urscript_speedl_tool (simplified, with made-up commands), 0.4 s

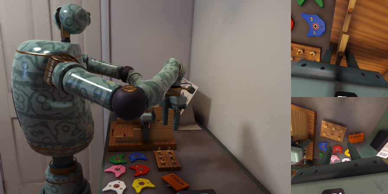R 102 312 814, -1 100 0, 59 0 -81, 50. L 7 433 983, 0 100 0, -11 0 99, 40. Base. Camera 504, 0 24 97, 100 -2 0

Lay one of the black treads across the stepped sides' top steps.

right: speedl(in_tool([0.000, 0.000, 0.000, 0.00, 0.00, 0.00]), a=5)
right: rq_move(139)
left: speedl(in_tool([0.002, 0.010, -0.159, 0.00, 0.00, 0.00]), a=5)
left: rq_move(163)
set_base([0.000, 0.000, 0.000])
